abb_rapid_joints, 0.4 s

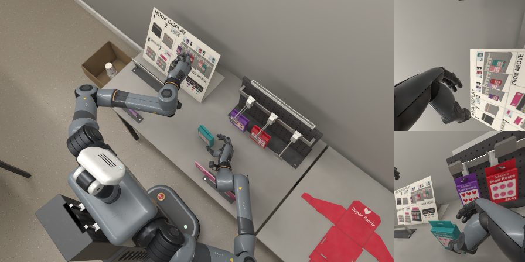R joints 31 56 -60 103 -131 8 -103, 488 11 124, -2 84 -54, 100 3 1, 54, tips 17 12 124, 27 82 125, 6 82 125, -13 40 66. L joints 21 59 -40 122 -20 -91 33, 568 341 311, 27 82 -50, -94 11 -32, 54, tips 17 -12 124, 27 -82 125, 6 -82 125, -13 -40 67. Torso joints 695. Base. Camera 176 -340 1584, 19 29 -94, 76 -65 -5
T_ROB_R: MoveAbsJ [30.5,55.9,-60.1,102.7,-131.3,8.1,-103.4], vmax, fine, tool0;
T_ROB_R: g_MoveTo 53.7;
T_ROB_R: Set_thumb [16.9,11.8,124.0];
T_ROB_R: Set_index [26.8,82.2,125.1];
T_ROB_R: Set_middle [5.6,81.8,124.7];
T_ROB_R: Set_ring [-13.1,40.2,66.3];
T_ROB_L: MoveAbsJ [21.2,58.9,-40.1,121.7,-20.5,-90.6,33.3], vmax, fine, tool0;
T_ROB_L: g_MoveTo 53.9;
T_ROB_L: Set_thumb [16.8,-11.6,123.7];
T_ROB_L: Set_index [26.7,-82.0,125.0];
T_ROB_L: Set_middle [5.6,-82.0,124.6];
T_ROB_L: Set_ring [-13.1,-40.1,66.5];
Set_torso [695.0];
Set_base [0.0,0.0,0.0];

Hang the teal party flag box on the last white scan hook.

T_ROB_R: MoveAbsJ [28.6,47.3,-57.3,97.8,-135.3,10.7,-104.1], vmax, fine, tool0;
T_ROB_R: g_MoveTo 53.6;
T_ROB_R: Set_thumb [17.0,11.6,124.0];
T_ROB_R: Set_index [26.3,82.4,125.1];
T_ROB_R: Set_middle [5.6,82.0,124.7];
T_ROB_R: Set_ring [-13.2,40.3,66.2];
T_ROB_L: MoveAbsJ [21.2,58.9,-40.1,121.7,-20.5,-90.7,33.2], vmax, fine, tool0;
T_ROB_L: Set_thumb [16.9,-11.3,123.7];
T_ROB_L: Set_index [26.3,-82.2,125.0];
T_ROB_L: Set_middle [5.6,-82.1,124.6];
T_ROB_L: Set_ring [-13.2,-40.1,66.3];
Set_base [0.1,0.0,0.0];
